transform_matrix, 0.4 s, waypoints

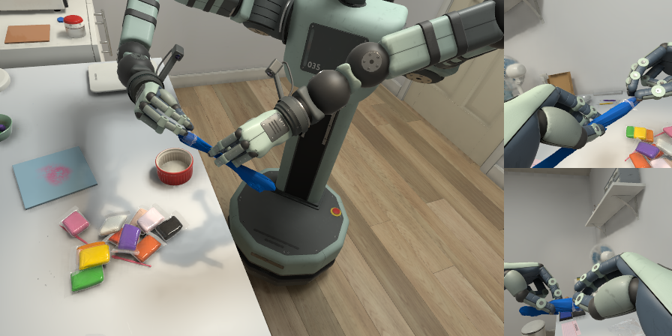R 580 -143 276, 13 95 -30, 86 4 51, 0, tips 13 34 103, 19 46 104, 5 47 105, -8 35 50. L 588 -76 252, 23 -63 -74, -95 4 -32, 0, tips 14 -33 104, 20 -47 106, 3 -44 106, -8 -36 47. Camera 950 95 623, -68 -21 -70, -40 91 11
right matrix: -0.492 0.861 0.132 0.580 0.322 0.038 0.946 -0.143 0.809 0.508 -0.296 0.276; gripper: 0.000; thumb: 0.013 0.034 0.103; index: 0.019 0.046 0.104; middle: 0.005 0.047 0.105; ring: -0.008 0.035 0.050
left matrix: -0.232 -0.945 0.230 0.588 -0.776 0.036 -0.630 -0.076 0.587 -0.325 -0.742 0.252; gripper: 0.000; thumb: 0.014 -0.033 0.104; index: 0.020 -0.047 0.106; middle: 0.003 -0.044 0.106; ring: -0.008 -0.036 0.047

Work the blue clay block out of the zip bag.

right matrix: -0.492 0.860 0.133 0.575 0.323 0.038 0.946 -0.176 0.809 0.508 -0.296 0.292; gripper: 0.029; thumb: 0.012 0.019 0.105; index: 0.020 0.060 0.106; middle: 0.005 0.061 0.105; ring: -0.008 0.034 0.055
left matrix: -0.232 -0.945 0.229 0.588 -0.770 0.034 -0.637 -0.076 0.595 -0.324 -0.736 0.252; thumb: 0.016 -0.059 0.092; index: 0.017 -0.031 0.099; middle: 0.004 -0.031 0.098
